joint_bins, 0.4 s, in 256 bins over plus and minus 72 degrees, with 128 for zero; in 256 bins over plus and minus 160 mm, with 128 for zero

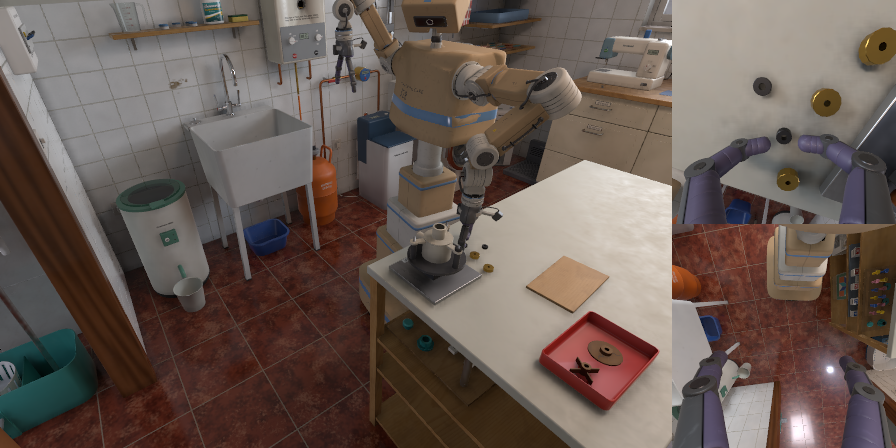R joints 147 0 -109 81 -84 58 75, 337 -84 387, 0 0 -100, 0 100 0, 126, tips 0 -74 146, 0 74 147. L joints -27 104 -13 119 -47 -8 -24, 209 499 9, 0 0 -100, 79 61 0, 27, tips 0 22 130, 0 -21 130. Torso joints 517. Base. Camera 898 1207 702, -30 -78 -55, -92 39 -5

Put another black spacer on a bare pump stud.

128 128 128 128 128 128 128 255 128 128 128 128 128 128 120 124 136 125 127 126 126 53 128 129 129 128 126 130 128 128 128 128
